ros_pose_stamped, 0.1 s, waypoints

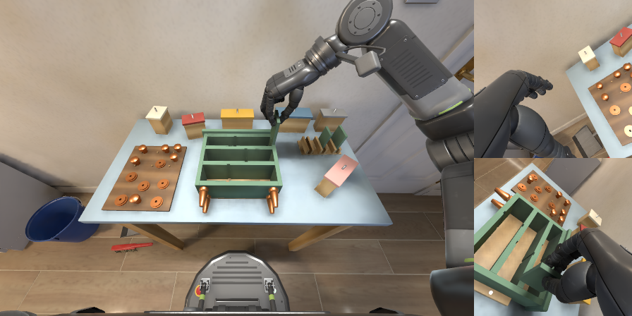R 463 -103 198, 0 0 -100, 0 100 0, 3, tips 15 38 124, 24 55 126, 5 55 125, -10 43 56, -22 41 51. L 329 419 367, 0 0 -100, -100 0 0, 96, tips 15 12 123, 21 -106 124, 4 -106 125, -13 -107 122, -28 -104 102. Base. Head 0 46. Camera 133 1 468, 60 0 -80, 0 -100 0
right_pose: {position: {x: 0.4631, y: -0.1028, z: 0.1984}, orientation: {x: -0.001, y: -1.000, z: 0.001, w: 0.001}}
right_gripper: {position: 0.0026}
right_thumb: {thumb_x: 0.0151, thumb_y: 0.0376, thumb_z: 0.1242}
right_index: {index_x: 0.0236, index_y: 0.0553, index_z: 0.1255}
right_middle: {middle_x: 0.0053, middle_y: 0.0550, middle_z: 0.1253}
right_ring: {ring_x: -0.0101, ring_y: 0.0430, ring_z: 0.0557}
right_little: {little_x: -0.0218, little_y: 0.0413, little_z: 0.0509}
left_pose: {position: {x: 0.3286, y: 0.4193, z: 0.3671}, orientation: {x: 0.707, y: -0.707, z: 0.000, w: 0.001}}
left_gripper: {position: 0.0960}
left_thumb: {thumb_x: 0.0151, thumb_y: 0.0120, thumb_z: 0.1231}
left_index: {index_x: 0.0211, index_y: -0.1056, index_z: 0.1242}
left_middle: {middle_x: 0.0040, middle_y: -0.1062, middle_z: 0.1253}
left_ring: {ring_x: -0.0126, ring_y: -0.1069, ring_z: 0.1215}
left_little: {little_x: -0.0281, little_y: -0.1044, little_z: 0.1022}
base: {forward: 0.0000, left: 0.0000, turn_left: 0.000}
head: {pan: 0.001, tilt: 0.801}

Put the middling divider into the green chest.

right_pose: {position: {x: 0.4351, y: -0.0411, z: 0.1972}, orientation: {x: 0.008, y: -1.000, z: 0.001, w: -0.003}}
right_gripper: {position: 0.0000}
right_thumb: {thumb_x: 0.0173, thumb_y: 0.0586, thumb_z: 0.1162}
right_index: {index_x: 0.0214, index_y: 0.0447, index_z: 0.1214}
right_middle: {middle_x: 0.0051, middle_y: 0.0446, middle_z: 0.1202}
right_ring: {ring_x: -0.0102, ring_y: 0.0433, ring_z: 0.0555}
right_little: {little_x: -0.0214, little_y: 0.0413, little_z: 0.0509}
left_pose: {position: {x: 0.3279, y: 0.4192, z: 0.3673}, orientation: {x: 0.707, y: -0.707, z: 0.000, w: 0.001}}
base: {forward: -0.0002, left: -0.0003, turn_left: 0.000}
head: {pan: 0.006, tilt: 0.799}
